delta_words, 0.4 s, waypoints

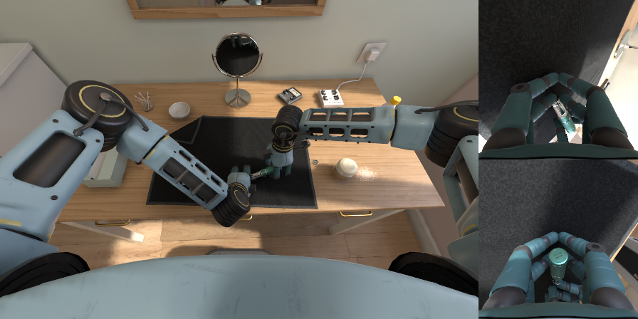R 123 592 294, 2 100 -9, 27 -9 -96, 0, tips 19 -7 132, 19 7 131, -19 11 131, -19 -12 131. L 12 594 272, 14 73 67, -4 -68 74, 0, tips 19 7 130, 19 -6 130, -19 -10 130, -19 10 129. Base. Head 0 60. Camera 617, 0 87 49, 100 0 0

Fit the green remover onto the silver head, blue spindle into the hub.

R left 1 down 3 away 3 tipaway 6 ccw 3 tipleft 1t500503497i500494496m500490496r500509497 L left 10 up 3 near 4 tipnear 2 ccw 1 open 14t500512501i500487501m500491501r500510502 B500500500 E499500
